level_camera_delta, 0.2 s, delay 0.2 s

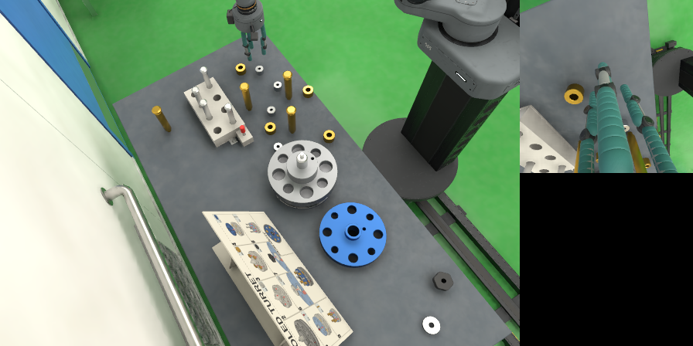R -136 1073 999, 0 100 0, 58 0 82, 50. Base. Camera 1122, -10 90 42, 99 11 0

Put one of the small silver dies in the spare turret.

R501488489500500500500
